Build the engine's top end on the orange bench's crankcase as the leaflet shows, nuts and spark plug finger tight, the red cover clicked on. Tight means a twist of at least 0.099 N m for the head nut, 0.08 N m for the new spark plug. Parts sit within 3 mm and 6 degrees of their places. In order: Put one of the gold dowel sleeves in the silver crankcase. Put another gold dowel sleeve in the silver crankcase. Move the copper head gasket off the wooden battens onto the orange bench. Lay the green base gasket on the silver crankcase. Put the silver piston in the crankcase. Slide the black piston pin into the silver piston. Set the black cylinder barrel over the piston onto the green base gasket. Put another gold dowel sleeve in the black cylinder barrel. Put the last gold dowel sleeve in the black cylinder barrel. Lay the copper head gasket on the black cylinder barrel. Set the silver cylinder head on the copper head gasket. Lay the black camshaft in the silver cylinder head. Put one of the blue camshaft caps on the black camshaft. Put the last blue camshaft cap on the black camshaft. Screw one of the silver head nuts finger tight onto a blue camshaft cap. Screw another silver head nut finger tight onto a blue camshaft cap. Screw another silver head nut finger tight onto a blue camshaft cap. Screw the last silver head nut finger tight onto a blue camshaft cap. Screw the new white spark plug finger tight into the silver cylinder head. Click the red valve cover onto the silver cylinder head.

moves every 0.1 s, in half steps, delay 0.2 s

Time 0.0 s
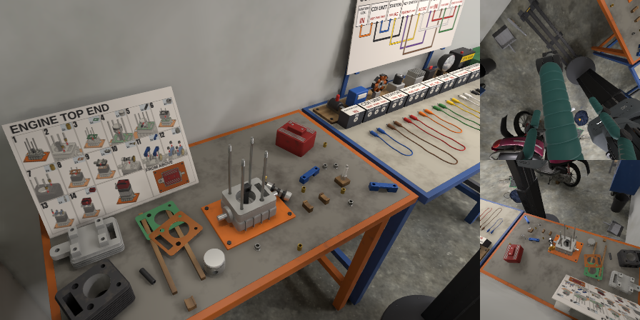C540 R595558272500600500448500586128e643483306

hold
B501500498
B503500493
B505500487
B508500480
B512500473
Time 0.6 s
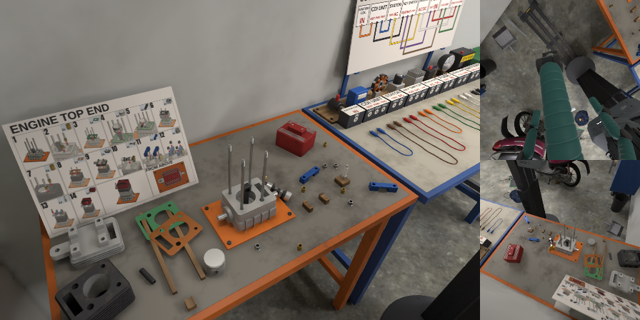C540 R593558272500600500449500586128e642483306

B515500466
B518501460
B521502454
B524503448
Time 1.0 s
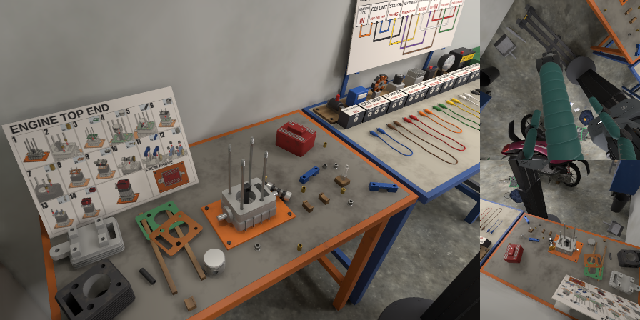C540 R582558279500600500457500590128e634483307

B527504443
B530505438
B533508433
B536511429
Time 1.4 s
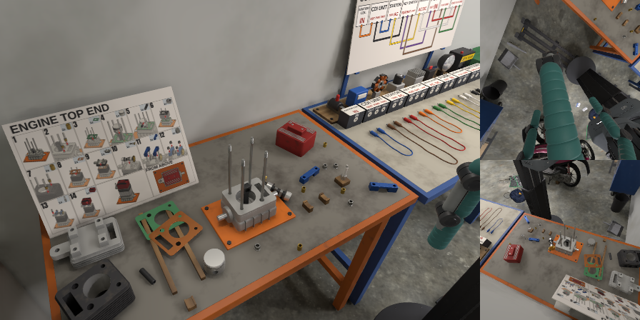C540 R563558290500600500472500596128e620483310

B538513426
B539516423
B540519420
B541522418
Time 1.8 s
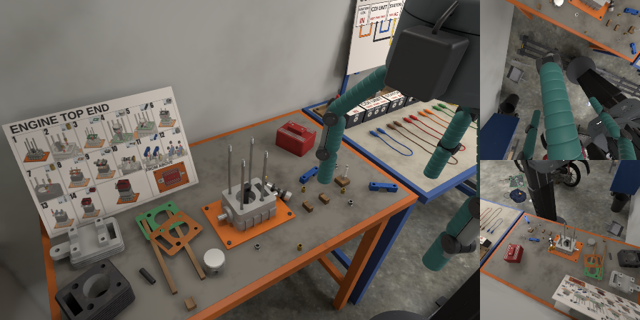C540 R540558307500600500493500600128e601483315

B541525416
B539529415
B537532415
B536533415
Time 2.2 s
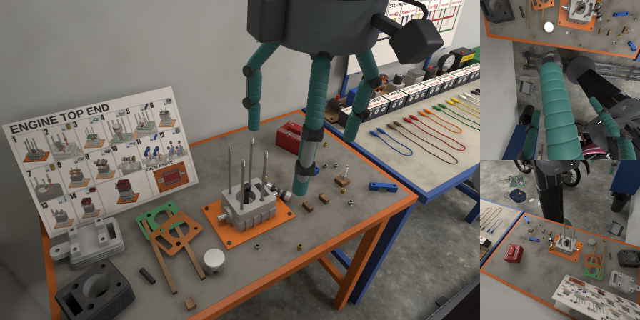C540 R519558328500600500518500598128e580483321

B534535416
B530537417
B526537418
B523537421
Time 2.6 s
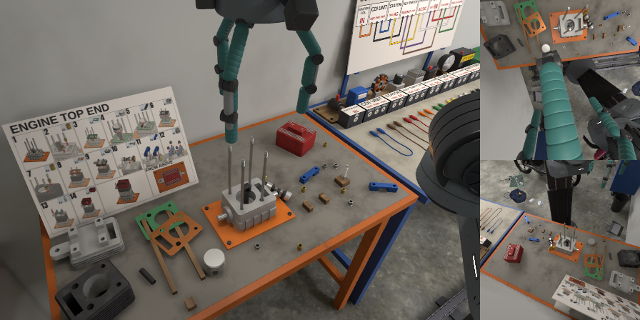C540 R506558349500600500543500590128e563483327

B520536424
B517535428
B513533431
B510531435
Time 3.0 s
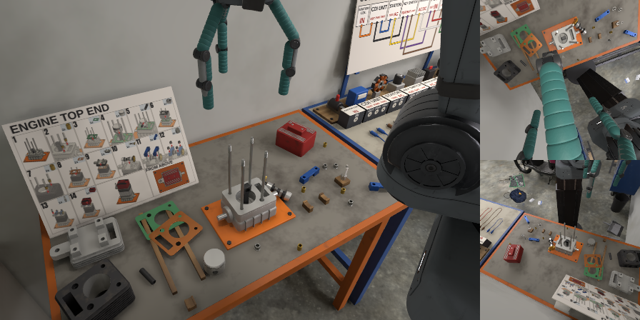C540 R502558366500600500563500578128e552483332

B508528440
B506525446
B504522451
B503519457
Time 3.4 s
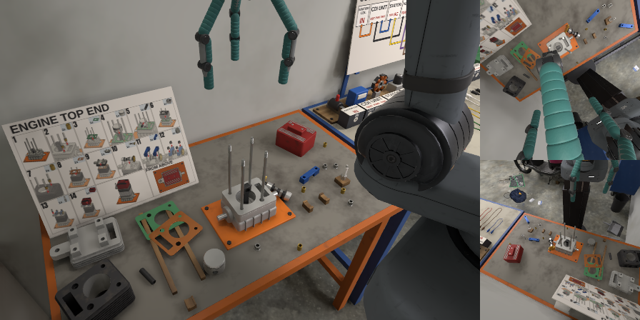C540 R505558379500600500576500565128e546483336

B502516463
B501513470
B501511476
B500508483
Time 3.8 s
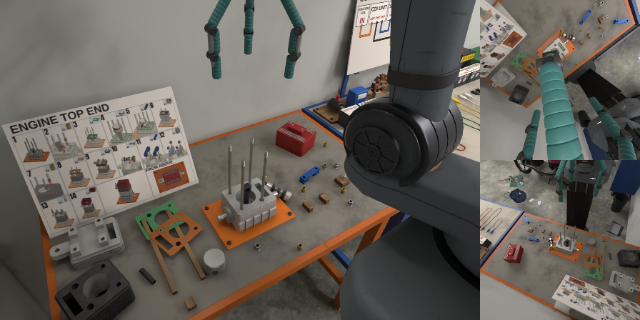C540 R508558385500600500583500556128e544483339

B500504489
hold
hold
hold
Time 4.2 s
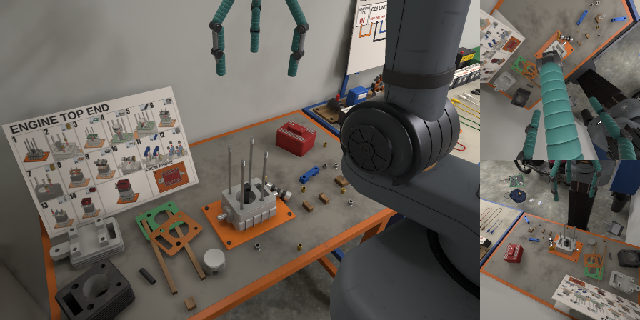C540 R510558388500600500586500551128e544483340

hold
hold
hold
hold
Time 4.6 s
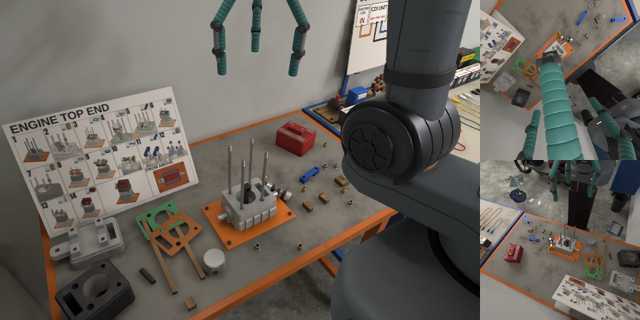C540 R511558388500600500586500551128e544483340

R500502500
R500510500e500510500
R500524500e500526500
R500540500e500538500
R500550500e500542500
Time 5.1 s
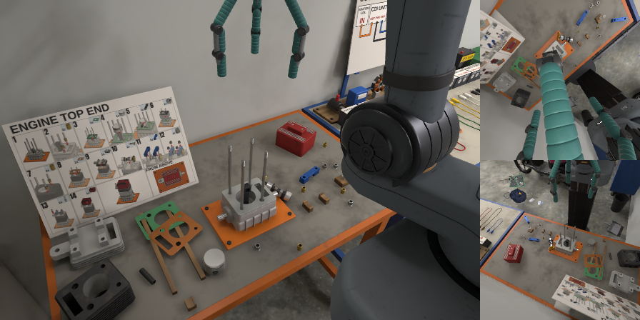C540 R511560388500600500586500551128e544484340

R500552500e500542500
R500546500e500542500
R500540500e500542500
R500542500e500542500
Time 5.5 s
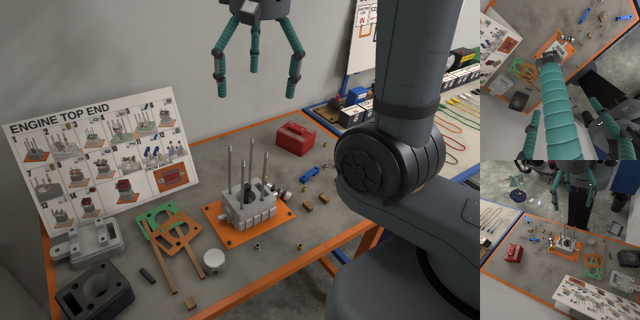C540 R511571388500600500586500551128e544492340

R500540500e500542500
R500538500e500542500
R500530500e502542499
R500516500e502528499
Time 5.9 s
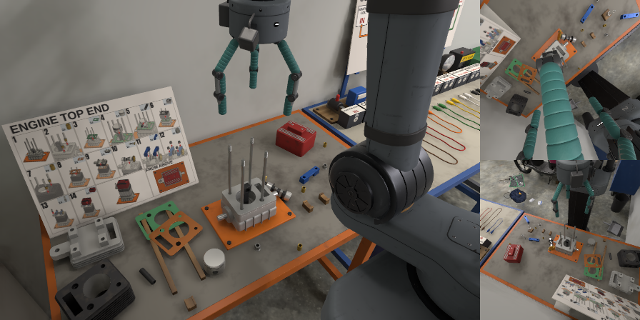C540 R511579388500600500586500551128e544501340

hold
hold
hold
hold
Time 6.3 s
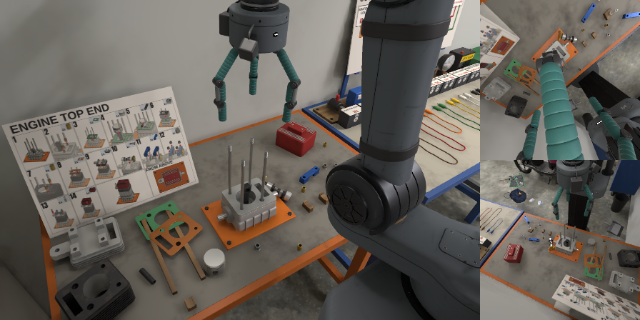C540 R511582388500600500586500551128e544507340

hold
E513500
E539501
E573502
R500500500 E604503
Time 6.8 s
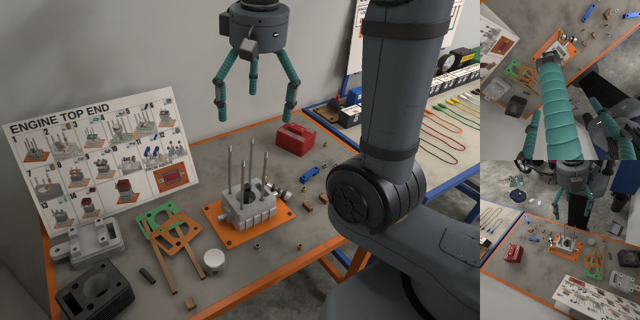C540 R511582388500600500586500551128e544507340

E625503
E631503
E622503
E599503
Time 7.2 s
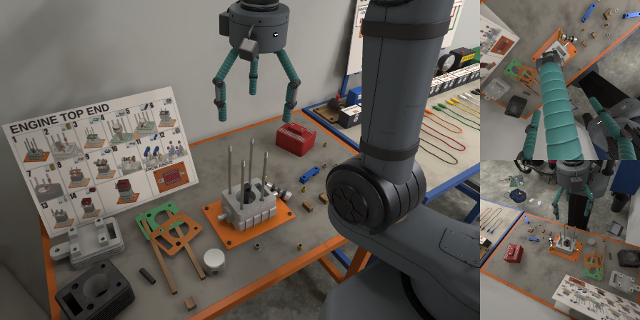C540 R511582388500600500586500551128e544507340

E564502
hold
hold
hold
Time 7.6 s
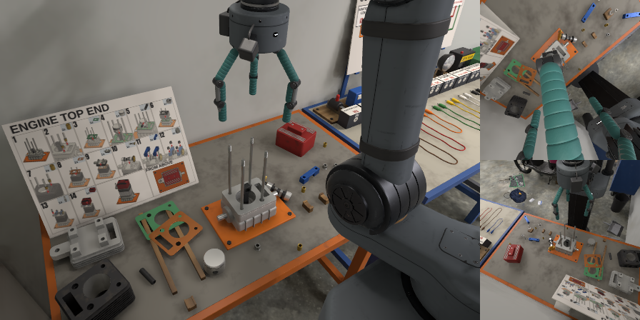C540 R511582388500600500586500551128e544507340

hold
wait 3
R501500503
R503504508
R505508515500502500500
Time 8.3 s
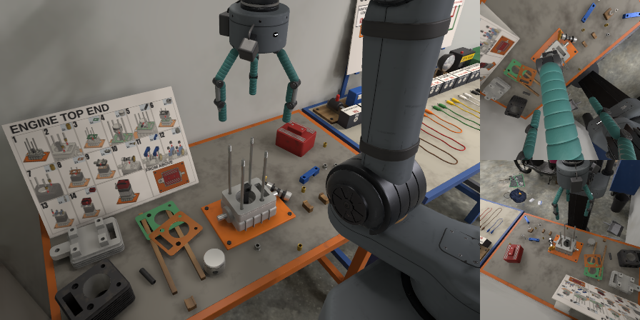C540 R511582388500600500586500551128e544507340

R510510524e510502524
R515514532500504500500e516502535
R521518539500504500500e518502540
R523522544500504500500e521504543
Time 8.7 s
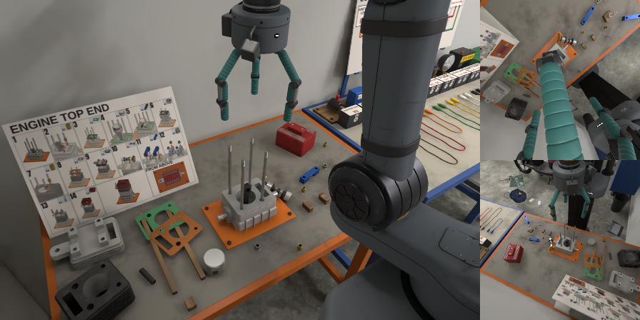C540 R512584392500600500587500550128e545507342

R526524547500506500500e526506547
R533528551500506500500e530506547
R540530549499506502500e537506548
R544534546501508503500e542508545
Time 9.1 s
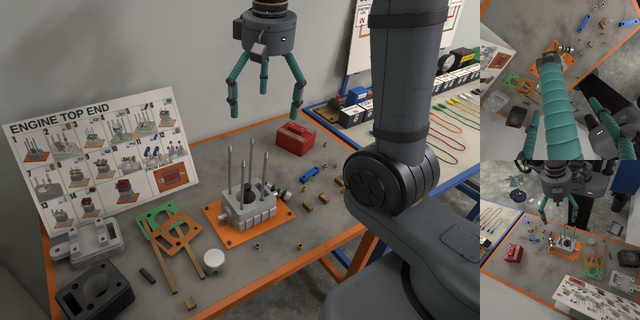C540 R517589402501600500589499546128e549508352

R547534543502508501500e547510543
R551536539500508500500e548510541
R553538535499510502500e550510536
R553538529501510503500e551512530
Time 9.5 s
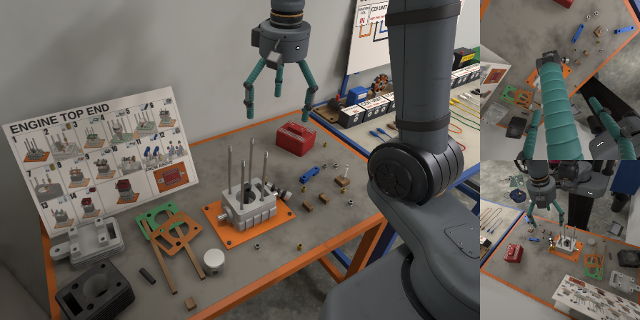C540 R526596410501600500591499542128e557510362

R552536520501508503500e552512521
R551536513501508503500e550512516
R549536507499508502500e547514513
R544532503499508502500e542514509
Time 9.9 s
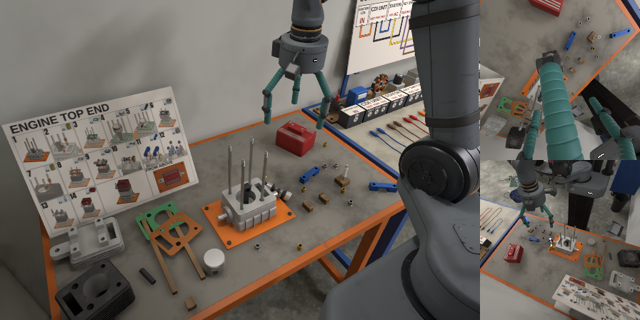C540 R539605417501600500594499535128e567513369

R541530500500508500500e538512503
R536528497502506501500e532510500
R528524494501504503500e527508498
R523518492499504502500e523508497
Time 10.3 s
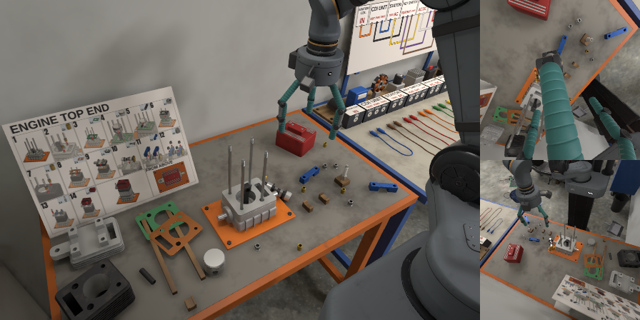C540 R548612417501600500596499530128e576516371

R518514494500504500500e516508498
R512510496
hold
hold
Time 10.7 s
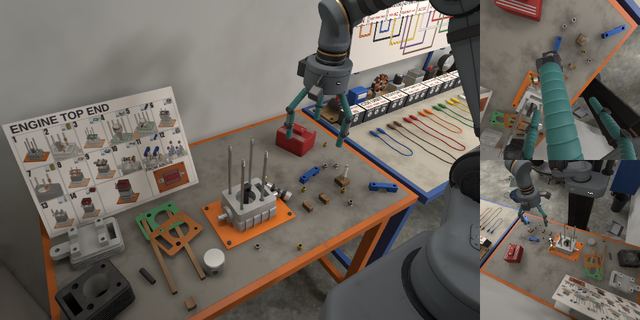C540 R553616416500600500596500527128e581518370

R500510500500502500460
R500524500500504500460
R500542500499506502460
R500556500499506502460
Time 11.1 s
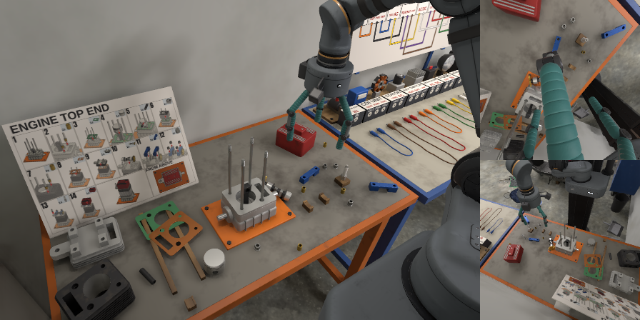C540 R553618416500600501597500526124e582518370

R500564500500508500460
R501568498500508500460
R500570500500508500460
R500570500500508500460
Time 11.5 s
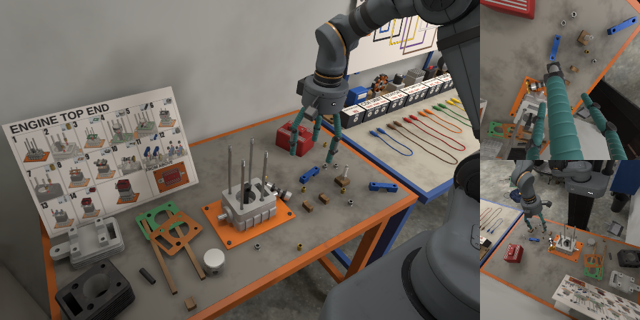C540 R553628416500600500598500522095e579522374

R500570500500508500460
R500568500502508501460
R500564500502508501466e491540516
R500560500502508501500
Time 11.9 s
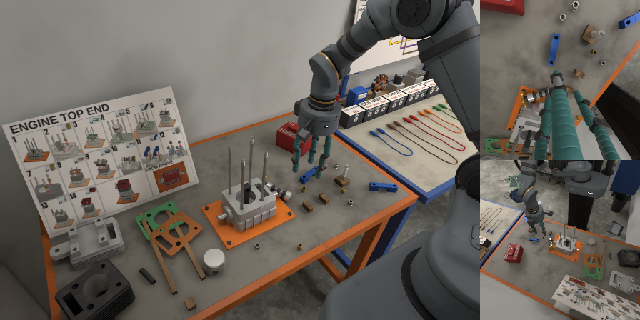C540 R553646416500600499599500515054e576529380

R502546501501506503500
R500530500499504502500
R500514500500502500500
hold
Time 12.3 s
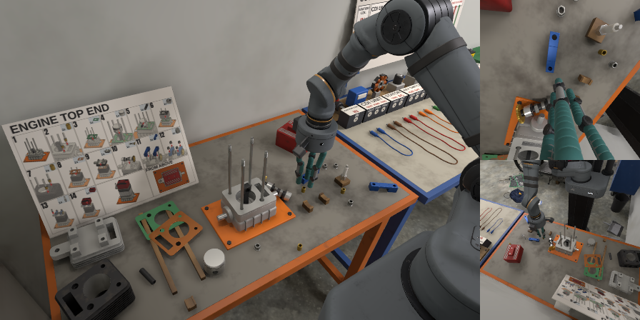C540 R553656416500600500599500510025e573537384

hold
hold
R500502500
R500506500
R500510500
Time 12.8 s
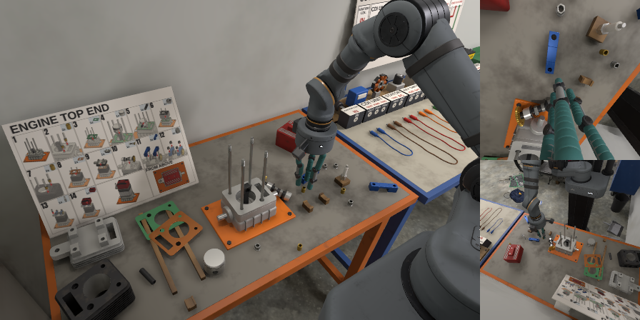C540 R553658416500600500600500509025e573538385

R499512502
R501512503
R501512503
R502512501502500501500
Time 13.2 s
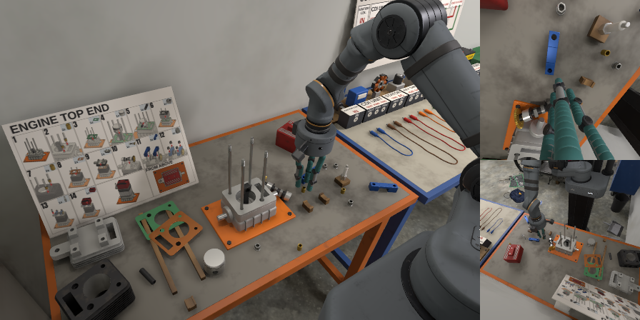C540 R553660416500600500600500509025e573540386

R500510500
R500510500
R499510502
hold
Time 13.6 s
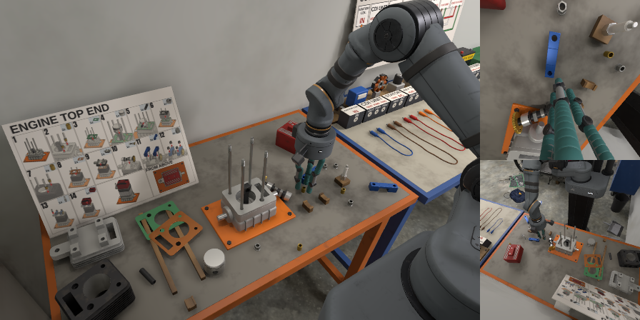C540 R554663416499600500600501509025e572541387

hold
hold
R501500498500500500475
hold
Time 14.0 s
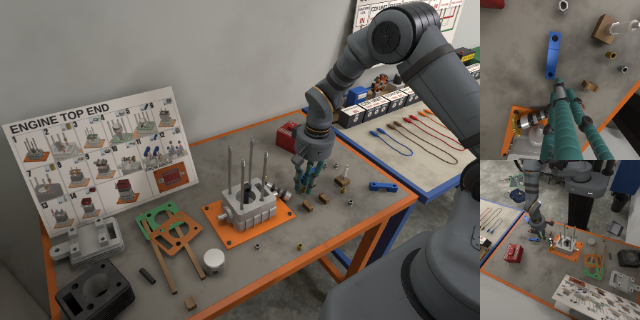C540 R553664416499600500600501509025e572542387

R500500500
hold
hold
hold
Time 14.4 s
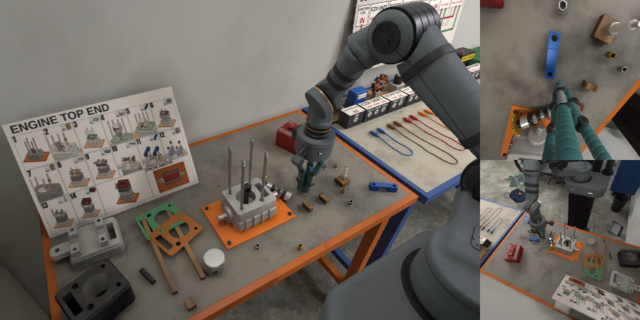C540 R553664416499600500600501509011e572542387

hold
hold
hold
hold
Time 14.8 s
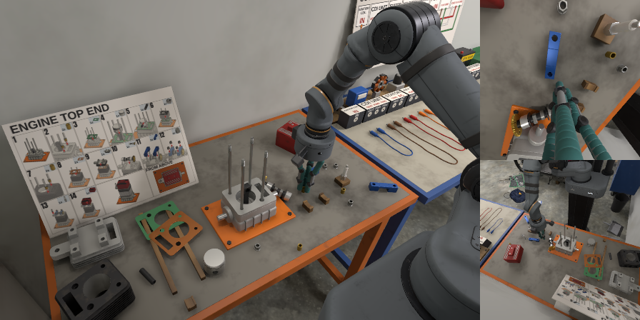C540 R553664416499600500600501509010e572542387

R500484500
R500466500
R493440497500504500500
R485422494498512499500
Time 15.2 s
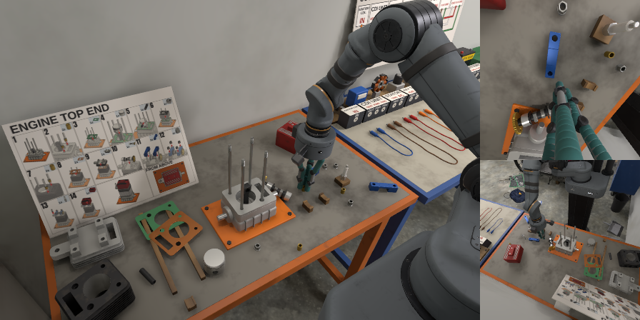C540 R553663416499600501600501509010e572541387

R470412490498522499500
R456412486498532499500
R446412484499536497500
R442414483499540497500
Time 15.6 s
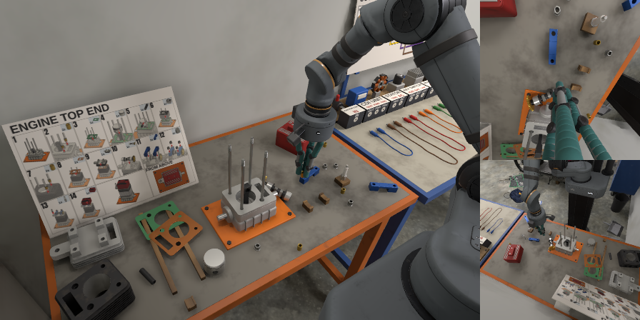C540 R549645415499600501600501497010e574531381

R442414483498542499500
R442414483500542500500
R443414481500540500500
R441414480498540499500
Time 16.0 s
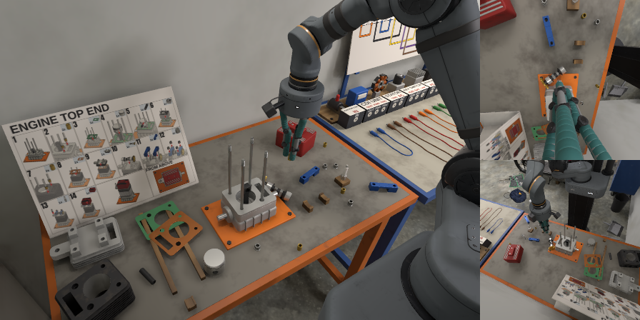C540 R537626411499600500595501468010e570522373

R440416482498542499500
R439422481499544497500
R437442480499544497500
R437466480500544500500e461508499
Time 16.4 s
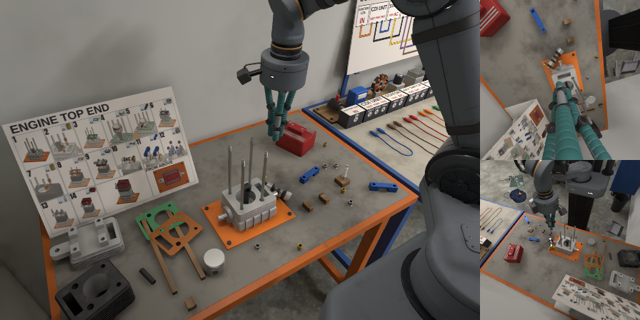C540 R524608407499600500581501441010e566517368

R448490485500536500500
R465506490500526500500
R481508494
hold
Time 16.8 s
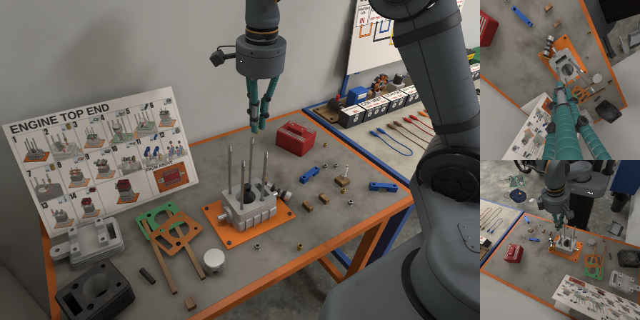C540 R513601404501600500561500421010e558518367

hold
hold
hold
R500504500500502500500
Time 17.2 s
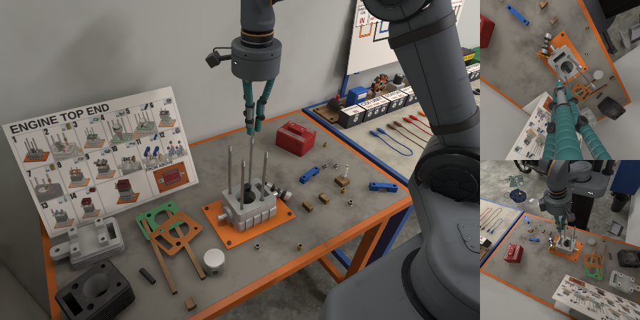C540 R511602403500600500558500419010e557519368

R502508501
R502512501
R502512501501500503500
R500510500
